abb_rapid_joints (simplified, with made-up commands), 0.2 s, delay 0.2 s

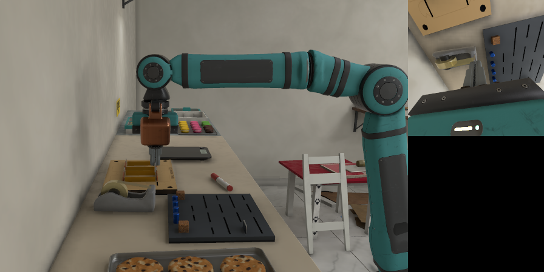R joints 26 7 85 0 88 -97, 662 -286 125, 0 1 -100, -95 32 0, 2. Base. Camera 999 682 404, -43 -88 -20, -90 43 3
MoveAbsJ [25.6,6.6,85.3,0.4,88.0,-96.6], v10, fine, tool0;
g_MoveTo 1.7;
Set_base [0.0,0.0,0.0];

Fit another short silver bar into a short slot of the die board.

MoveAbsJ [32.4,15.1,74.9,-0.1,89.9,-103.9], v300, fine, tool0;
g_MoveTo 0.0;
Set_base [-0.1,0.2,0.0];
